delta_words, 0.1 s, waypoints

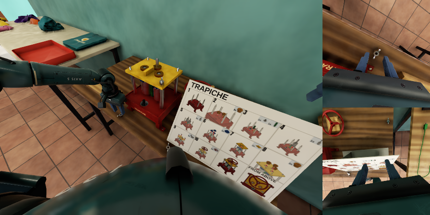R 374 181 187, 11 97 23, 90 0 -44, 50. L -227 484 412, 0 100 1, -92 0 40, 40. Base. Head 6 48. Camera 532, 0 74 67, 100 0 0

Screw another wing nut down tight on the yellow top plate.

R away 1 cw 1 L down 30 tipaway 0 B501500500 E501500
